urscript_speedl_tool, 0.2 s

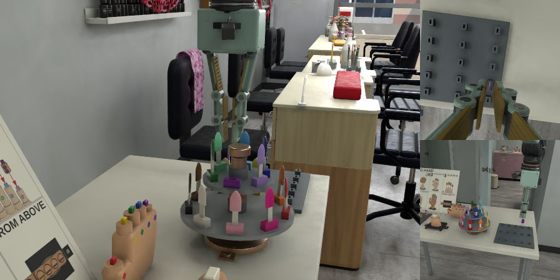R 44 260 968, 1 100 -2, -96 1 27, 13. Camera 1215, 0 28 96, 100 -2 0

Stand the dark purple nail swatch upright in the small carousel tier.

speedl(in_tool([-0.006, 0.001, 0.010, 0.00, 0.00, 0.00]), a=5)
rq_move(236)
